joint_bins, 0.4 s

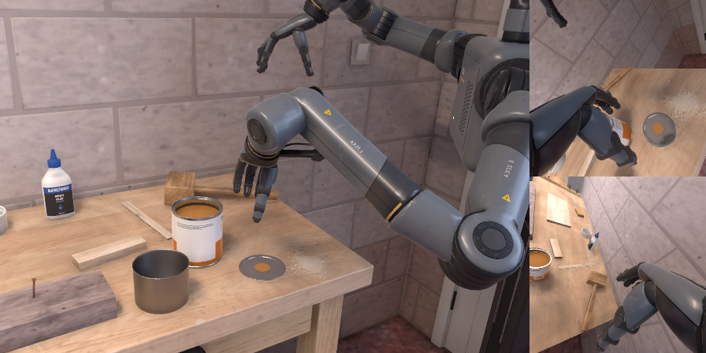R joints 85 58 -49 104 -110 95 -121, 533 -56 370, 0 0 -100, 100 0 0, 96, tips 17 -13 122, 29 106 123, 6 107 125, -18 107 121. L joints 10 51 3 120 81 -84 -41, 512 273 165, 15 1 -99, -34 94 -5, 82, tips 17 4 123, 28 -94 125, 6 -95 124, -17 -95 121. Torso joints 730. Camera 309 1091 551, 21 -91 -37, -97 -24 5

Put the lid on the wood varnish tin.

128 128 128 128 128 128 128 255 128 128 128 128 128 128 128 128 128 128 128 128 138 111 89 89 114 148 79 212 128 125 128 128 127 128 128 127 128 128 128 128 128
